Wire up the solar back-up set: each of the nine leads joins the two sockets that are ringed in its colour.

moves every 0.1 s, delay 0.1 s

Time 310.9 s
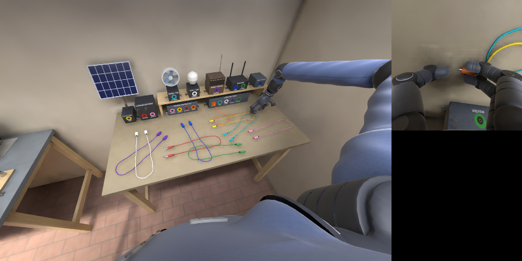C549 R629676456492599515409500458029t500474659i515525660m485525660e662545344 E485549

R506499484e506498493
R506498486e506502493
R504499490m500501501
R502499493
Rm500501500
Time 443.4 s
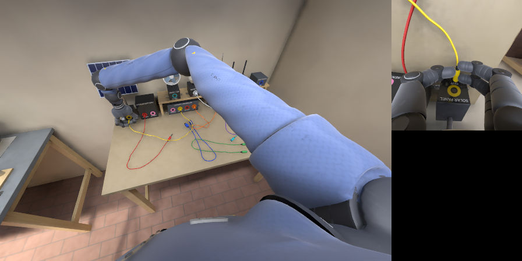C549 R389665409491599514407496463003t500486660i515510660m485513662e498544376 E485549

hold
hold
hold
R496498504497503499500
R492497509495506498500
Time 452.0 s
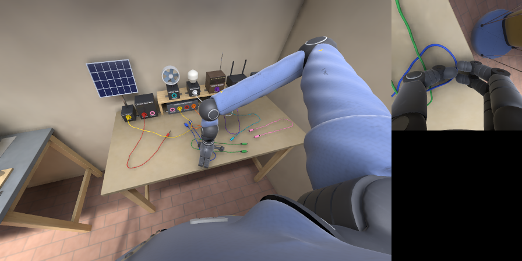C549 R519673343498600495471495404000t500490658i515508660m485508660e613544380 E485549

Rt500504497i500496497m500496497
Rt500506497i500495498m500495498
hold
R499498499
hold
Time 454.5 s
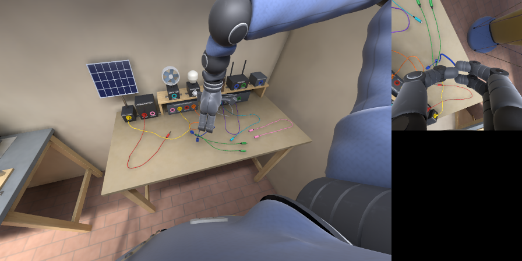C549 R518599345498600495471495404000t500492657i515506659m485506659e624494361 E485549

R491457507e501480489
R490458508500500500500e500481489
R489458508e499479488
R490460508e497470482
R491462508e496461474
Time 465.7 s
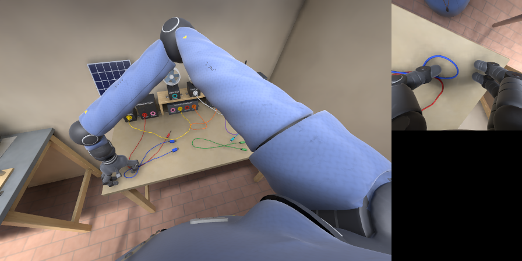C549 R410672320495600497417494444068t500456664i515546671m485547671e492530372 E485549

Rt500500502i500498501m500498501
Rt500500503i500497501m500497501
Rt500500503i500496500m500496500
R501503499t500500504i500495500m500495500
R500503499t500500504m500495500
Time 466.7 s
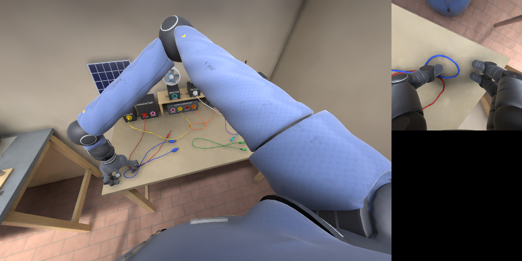C549 R410671320497600498417496444060t500459669i515542672m485541672e491529372 E485549

hold
R500503499t500498502
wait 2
R500503499
hold
R500502499
R500500499t500498501
R500496499
R500485499t500498500
R501471499e509480501
R501464498e508475499
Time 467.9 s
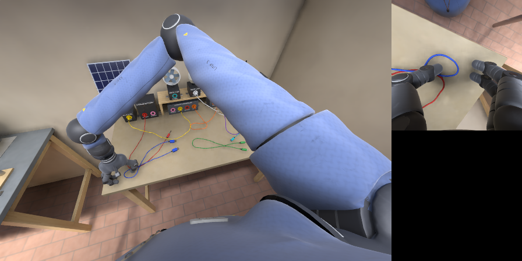C549 R410668320496600497417495444062t500457670i515542672m485541672e493527372 E485549

R500464498e508477499
R499471499e507482499
R499479500
R499487499
R500494499
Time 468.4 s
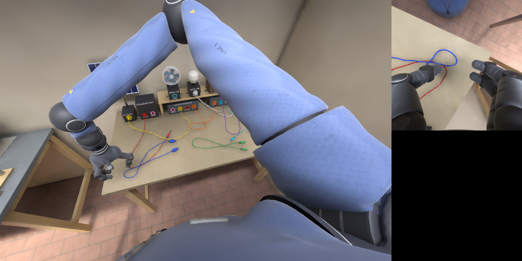C549 R410652320495600497417495444063t500456670i515542672m485541672e497515371 E485549

hold
hold
hold
R510499503500499500500t500505495i500492489m500493489
R522499508500498500500t500512488i500488488m500489488
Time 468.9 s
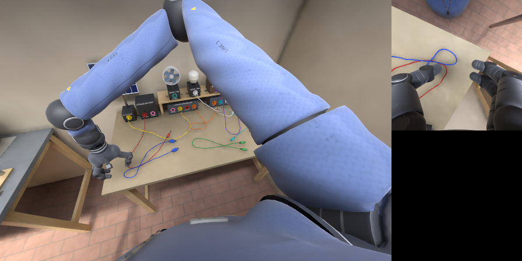C549 R411650320496600497418495444062t500457670i515541671m485541671e497514371 E485549

R532499513500497500500i500489490m500490490e530495513
R539499516501495500500t500507493i500491496m500491496e536492514
R547498519501494501500t500503498i500494499m500494499e546493516
R553498521501493501500t500502500i500496500m500495500e553493516
R555498522501492500500t500504500e556493515
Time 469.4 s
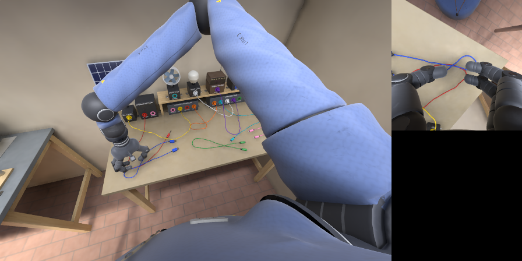C549 R432650329494600498423494437035t500469658i515526660m485527660e515511378 E485549

R556499523501490500500t500501499i500497499m500496499e559494513
R556499523501490500500t500506497i500493497m500493497e561494510
R555499522501490500500t500501500i500499500m500499500e564495508
R556498523501489500500t500506499i500496499m500497499e565496504
R557498523501488500500t500500502i500504502m500504502e568496501
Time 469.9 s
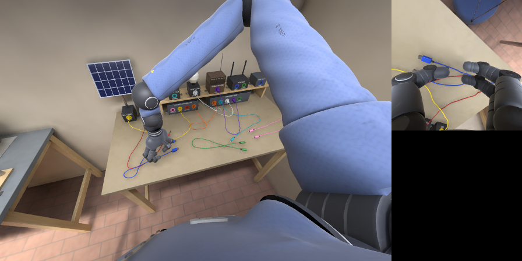C549 R462650342493600498436494423025t500474657i515522659m485521659e547507384 E485549

R556499522501488501500e569498497
R555499522501488501500e570499494
R556498523501488501500e572499489
R556498523501488501500
R556499522501487500500
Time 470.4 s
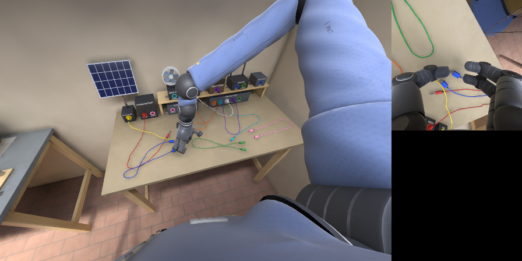C549 R493650354490599498456494411028t500474658i515525660m485525660e586506381 E485549

R556498523501487500500e571505478
R556499523501487501500e569505473
R556498523501487501500e567506470
R555498522501487501500e562508468
R556498523501487501500e559509465
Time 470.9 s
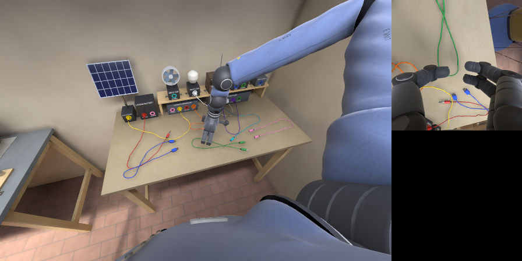C549 R521649366488599496477494403028t500474658i515525660m485525660e624508367 E485549

R556499523500488501500e553511465
R556498523500488501500e548512465
R556498523501488500500e544512466
R556498523501489500500
R554498522500490501500e539530468
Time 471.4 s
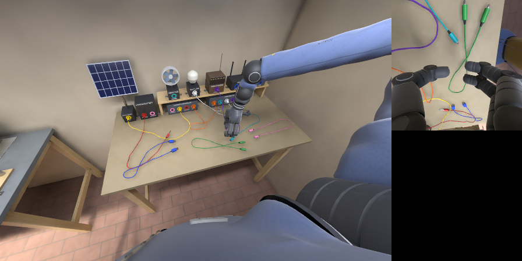C549 R552649379485599494501494400028t500474658i515525660m485525660e653514348 E485549

R553498521500490500500e539543469
R554499522500491500500e533547472
R554501522500491500500e525534476
R553507521500492500500e516519482
R548513520501493500500e508509489
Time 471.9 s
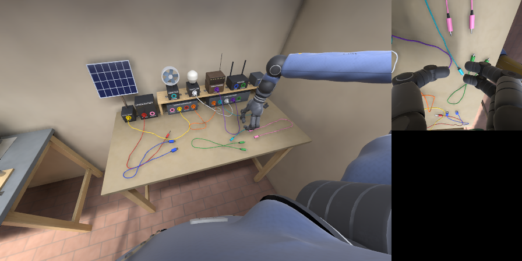C549 R584650393483598490521493402028t500474658i515525660m485525660e672533330 E485549

R539520517501494499500e505509495
R530524513501496499500e501509500
R520523508501498499500e498510503
R512518505501499499500e501513501
R506509503e499511502
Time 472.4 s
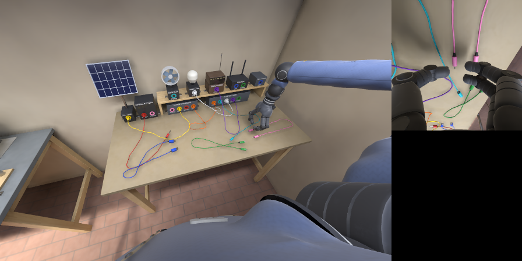C549 R602661400484598488529493404028t500474658i515525660m485525660e675538327 E485549

hold
R499498499
hold
hold
hold
hold
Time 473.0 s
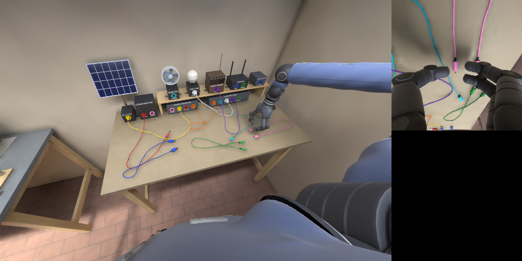C549 R604663401485598489529494405028t500474658i515525660m485525660e675540327 E485549

R498498499
hold
hold
hold
R499504500500495500500t500505500i500495500m500495500
R499511500500491500500
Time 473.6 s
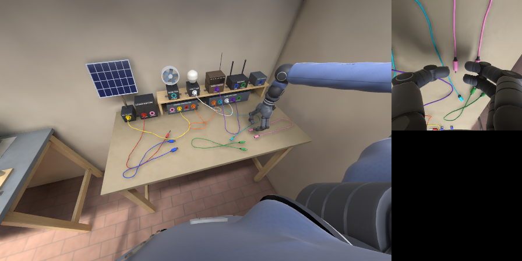C549 R603663401485598489530494405028t500474658i515525660m485525660e675540327 E485549

R499514500500492500500i500495500
R500514500500495500500t500505498i500497498m500497498
R500512499500497500500t500501500i500499500m500499500
R499510499t500503498i500496498m500496498
R499507499t500498501i500501501m500501501e500508502
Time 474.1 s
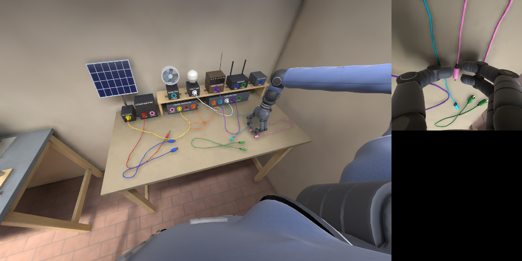C549 R603671402486598487540493409016t500481657i515519659m485519659e672541331 E485549

R499504499i500500501m500500501e500510501
R500502498e502507499
hold
hold
Ri500501501
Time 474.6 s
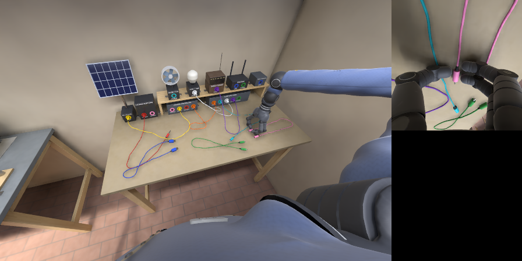C549 R603673402486598487540494409017t500479658i515519659m485519660e673544331 E485549

Rt500504500i500497501m500496500
Rt500505500i500496501m500495500
Rt500505500m500495500
Rt500504500i500496501m500496500
Rt500499500i500500501m500499500
Rt500501499i500499500m500498499
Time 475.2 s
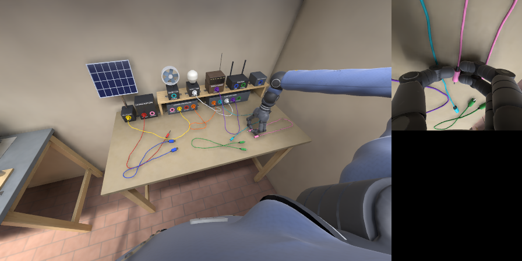C549 R603673402486598487540494409007t500484658i515514659m485514661e673544331 E485549

Rt500502498i500498499m500497498
hold
Rt500502499i500498500
Rm500497499
Rt500503499i500498500
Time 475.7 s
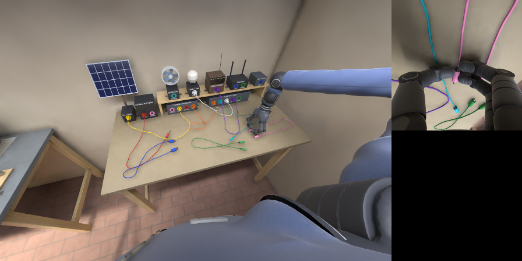C549 R603674402486598487540494409007t500484658i515513659m485513660e673544331 E485549

Rm500496499
Rt500504498i500497499m500496498
Rt500505498m500495498
Ri500496499
Rt500506497m500494497
